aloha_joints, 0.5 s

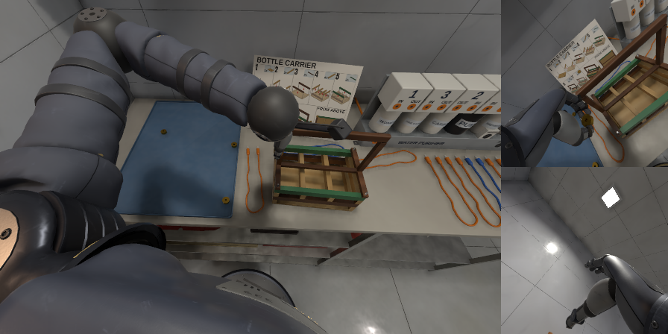R joints 137 20 -66 101 22 -77 70, 418 17 907, 98 19 -2, 1 5 100, 96, tips 15 -12 123, 21 106 124, 4 106 125, -13 107 122, -28 104 102. L joints 101 35 -96 134 61 -96 109, 433 96 269, 1 0 -100, -98 -19 -1, 19, tips 15 -29 124, 24 -62 125, 7 -63 125, -10 -42 58, -22 -41 52. Torso joints 743. Base. Head 25 55. Camera 116 30 643, 52 24 -82, 42 -91 0
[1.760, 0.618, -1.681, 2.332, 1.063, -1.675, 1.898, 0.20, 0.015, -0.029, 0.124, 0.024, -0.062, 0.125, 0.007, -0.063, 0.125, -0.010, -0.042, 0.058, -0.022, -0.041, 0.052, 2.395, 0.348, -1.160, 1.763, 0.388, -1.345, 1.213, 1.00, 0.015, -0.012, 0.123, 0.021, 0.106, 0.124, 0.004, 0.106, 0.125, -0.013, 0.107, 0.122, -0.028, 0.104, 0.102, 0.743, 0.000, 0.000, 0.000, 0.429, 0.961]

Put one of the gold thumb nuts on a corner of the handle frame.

[1.762, 0.619, -1.679, 2.334, 1.066, -1.676, 1.897, 0.04, 0.015, -0.036, 0.122, 0.023, -0.059, 0.124, 0.007, -0.059, 0.124, -0.011, -0.043, 0.058, -0.022, -0.041, 0.052, 2.395, 0.347, -1.160, 1.765, 0.387, -1.346, 1.213, 1.00, 0.015, -0.012, 0.123, 0.021, 0.106, 0.124, 0.004, 0.106, 0.125, -0.013, 0.107, 0.122, -0.028, 0.104, 0.102, 0.743, 0.000, 0.000, -0.235, 0.431, 0.959]
